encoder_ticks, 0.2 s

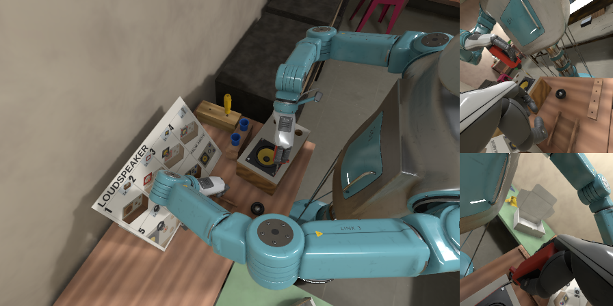R joints 73 25 -71 113 86 -68 -14, 343 26 1081, -2 2 -100, -12 99 2, 35, tips 18 19 124, 23 70 126, 4 70 125. L joints 95 26 -120 53 -34 82 64, 501 201 1003, 0 0 -100, 63 78 0, 5, tips 17 -33 107, 18 -61 108, 6 -44 74. Torso joints 400. Base. Camera 378 436 1734, 15 -48 -87, -95 -30 0
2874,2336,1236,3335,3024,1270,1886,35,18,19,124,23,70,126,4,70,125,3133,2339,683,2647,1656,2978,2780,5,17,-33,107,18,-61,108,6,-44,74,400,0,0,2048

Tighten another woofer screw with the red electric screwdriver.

2887,2342,1249,3339,3041,1258,1890,20,21,56,112,21,44,117,5,55,119,3133,2340,683,2647,1656,2978,2780,4,18,-33,107,18,-61,108,6,-44,74,400,0,0,2048
